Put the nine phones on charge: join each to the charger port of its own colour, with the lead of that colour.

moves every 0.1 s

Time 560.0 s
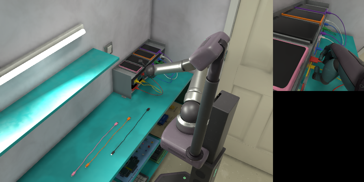C540 R521810665459587529558500582011t518527608i518562603m506544574r490540566l478539560e601732595

Rt500500499i498509507
R487497506i498510507
R499497501t500501499i498510508
R511498496i498511508
R513499495i498510507
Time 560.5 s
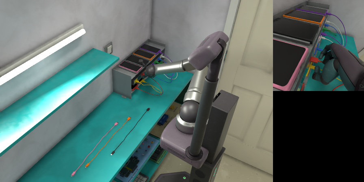C540 R521809665459586528556500583015t518528606i517571611m506544574r490540566l478539560e602730595

Ri500502501
R508499496i501494497
Ri501493496
hold
hold
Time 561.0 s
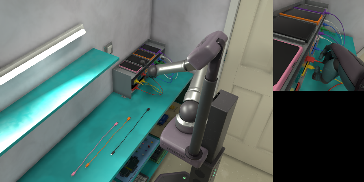C540 R524810664459587528556500583012t518528606i517566608m506544574r490540566l478539560e605729593

hold
hold
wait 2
R509487493t499498500i500499500e510494494
R516475486500501500500t500500499i501497499m500500499
R520468471500506500500i500499499
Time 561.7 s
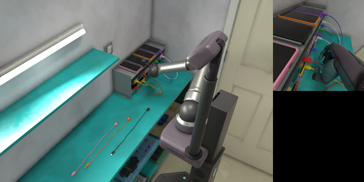C540 R527806662459587528557500582012t517527606i518565607m506544574r490540566l478539560e607728592

R517471456500511500500t500499500i500501500m501500500
R512479442500517500500i499503501m500500501
R509485434499521499500t500499501e492478493
R507488428499523499500
R506490427499524499500
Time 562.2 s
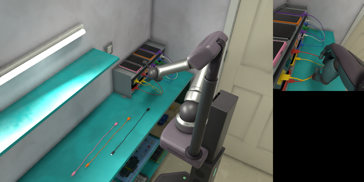C540 R532798639467587536575501566014t517526606i517567608m506544574r490540566l478539560e608717587

R503492428499524499500
R498496430499525499500e463495510
R491501433498525499500e453501514
R484506437498526499500e437496512
R476512442498526499500e422488505
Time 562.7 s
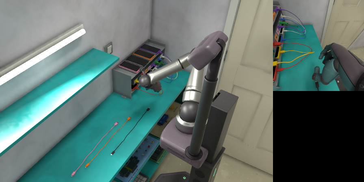C540 R530798613481588544593501537014t517527606i517567608m506544574r490540566l478539560e594714590

R469517446499526499500e410484497
R461522451499526499500e405490492
R455526455499526499500e408506493
R449530461498525500500e412516491
R446533464498524500500e420529493
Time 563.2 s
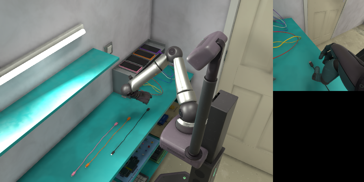C540 R513808596499589546600500503014t517527606i517567608m506544574r490540566l478539560e558712589

R445535467498524500500
R445536468499524500500e432540488
R448537468499524500500e437539483
R453537468499523501500e444538481
R462537468499521501500e455539484
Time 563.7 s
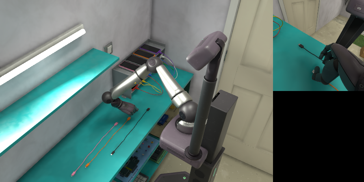C540 R492822583514589543595500470014t517527606i517567608m506544574r490540566l478539560e530727584

R472535470499518501500e466538488
R483525478499512501500
hold
hold
hold
R501500500500500500500
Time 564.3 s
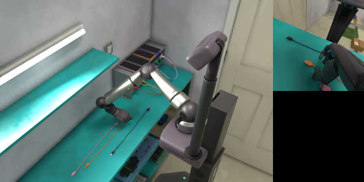C540 R487830576519590540590500457014t517527606i517567608m506544574r490540566l478539560e522737581

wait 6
R501500501
hold
hold
hold
R506505506
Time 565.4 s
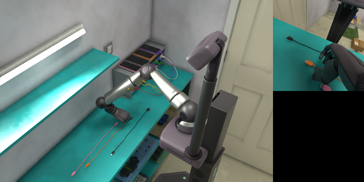C540 R486831577519590540590500457014t517527606i517567608m506544574r490540566l478539560e521737581

R510511512
R513517516
R513519516
R509519512
R506518507
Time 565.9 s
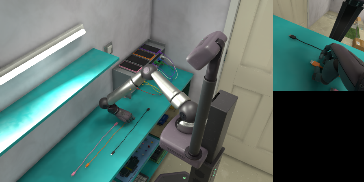C540 R491837582519590540590500457014t517527606i517567608m506544574r490540566l478539560e523740584

R503516503
R502513501
R501508501
R501504500
hold
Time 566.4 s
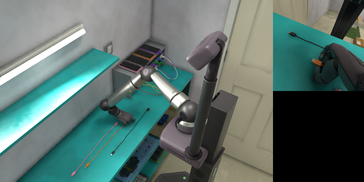C540 R491841583519590540590500457014t517527606i517567608m506544574r490540566l478539560e523743584

Rt500505500i501495500
hold
Ri501495500
Ri500495500
Ri500495500
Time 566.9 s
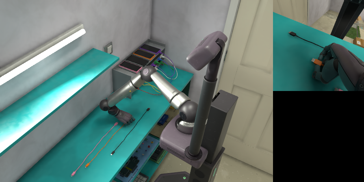C540 R491841583519590540590500457006t518531606i518561607m506544574r490540566l478539560e523743584

Rt499502500i500495500
Rt499501499i500499499
Rt500506497i501495497m500500497r500500498l501500498
Rt501511495i502490494r500500497
Rt501512495i502488494m500500497r500500497l501500497
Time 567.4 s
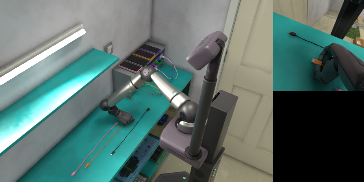C540 R491841583519590540590500457004t518532606i518560607m506544572r490540564l479539558e523743584

R501499499t501513494i503487493m500500497r500500497
R501495499m500500497r500500497l501500497
R501486500m500500497r500500497
R501474500t501508496i496490495m500500497r500500497l500500498
R501471500t503505498i494494497m500500497r500501497l500500498
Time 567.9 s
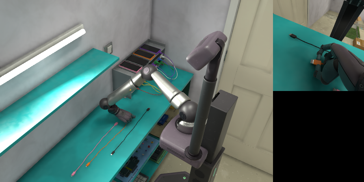C540 R491837583519590540590500457003t517533606i522559608m506544567r490540559l479539554e523741584

R501479500m500500497l500501498
Rm500500497r500501498
Rm500501498l500501499
hold
R501499500t500505497m500501499r499501499l500501499
hold
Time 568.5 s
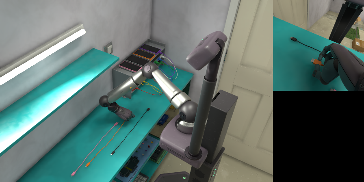C540 R491833583519590540590500457004t519533606i519559608m506545563r490541557l479541552e525737584

R503497501500499500500
R508488511500496500500r500502499l500501499
R515478522499493501500
R520470531499491501500
R523466534498490501500
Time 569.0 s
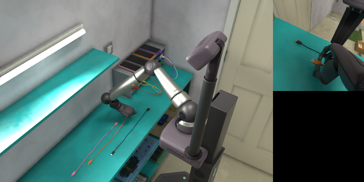C540 R494828588516590540593500462005t519533606i519559608m506545563r490543556l478542551e529732586

R523465535498490500500e533471509
R523465535498489500500e533473508
R523466536499489500500
R524468538499488500500
R526469542500486500500
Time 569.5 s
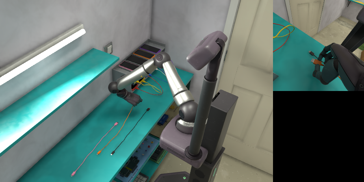C540 R503814602509591540597500477005t519533606i519559608m506545563r490543556l478542551e543720588

R529470546500483500500
R531471550500481500500
R531472551500480500500
R531473552500480500500
R531474552501480500500
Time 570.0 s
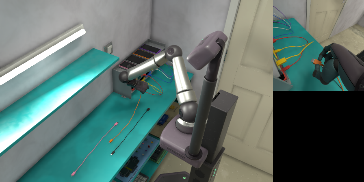C540 R514803622499591540600500502005t519533606i519559608m506545563r490543556l478542551e559708587

R531477551501479500500e543481494
R530482551501478500500
R526489548500477500500
R524495546500477500500
R521501544501476500500t500506497i501492496
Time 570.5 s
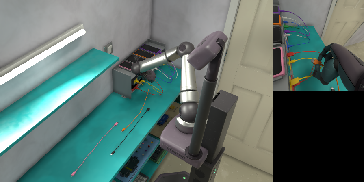C540 R525797642487592538595501531005t519533606i519559608m506545563r490543556l478542551e575702585

R521504543501476500500t500508496i501491495
R520506543501475500500t501509495i502489494
R520506543501475500500t501510494i502488493e533507502
R518508542501475500500t501512494i502487492
R515511541500476500500
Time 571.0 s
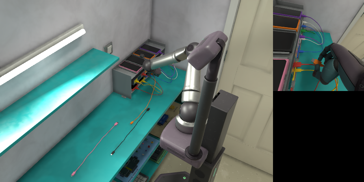C540 R533799659475591532579500561005t519533606i518559608m506545563r490543556l478542551e587704585

R509515538500477500500
R503519535500479501500
R496522530501481501500
R491523525501483501500
R492518516
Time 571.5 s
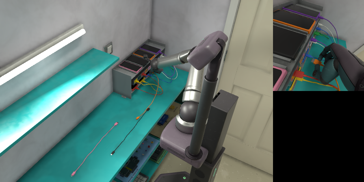C540 R534807673467591523558500582005t519533606i518559608m506545563r490543556l478542551e593712589

hold
R498503502500498500500t500511494i502488493
Rt500506497i502492496
R500499499t499505497i501493496
hold
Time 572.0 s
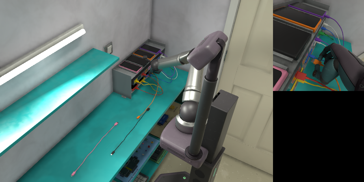C540 R532810675466591521553500584005t519533606i518559608m506545563r490543556l478542551e593715591

hold
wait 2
R499498498
hold
hold
R493498501501495501500
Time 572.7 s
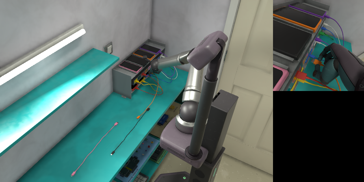C540 R532809675466591521554500584005t519533606i518559608m506545563r490543556l478542551e593714590

R488497505502491501500
R487497506502491501500
R489498505
R492498503500498500500
R494498502
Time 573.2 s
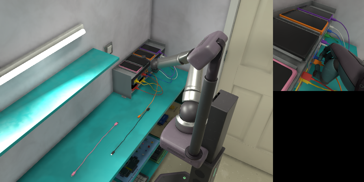C540 R528809677463591520546499589005t519533606i518559608m506545563r490543556l478542551e592716591

R495498502
R494499501500501500500
Rt501506497i502491495
Rt501507497i502490495
Rt501509496i502489494
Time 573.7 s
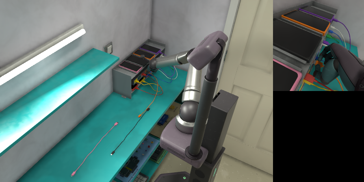C540 R526809678464591520547500588005t517533606i518559608m506545563r490543556l478542551e591716592

Rt502510495i503488493
Rt502512493i503487492
R499499499t502513493
hold
Ri496488492
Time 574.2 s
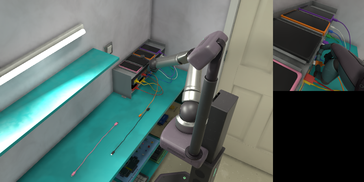C540 R526809678464591520547500588004t516533607i525558608m506545563r490543556l478542551e591717592

hold
Rt504514492
hold
R498498498t505514490
R508498495t501508496i498494499e509499498
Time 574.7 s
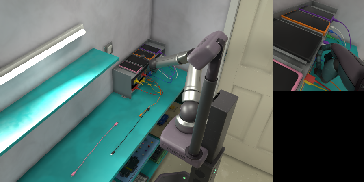C540 R526809678463591520547500588000t519541602i523551603m506545563r490543556l478542551e590716592

R518498490
R529498488501501500500
R535498487501502501500t501510495i497493497
R532499490500505501500
R521500493500505501500t502511494i499492496
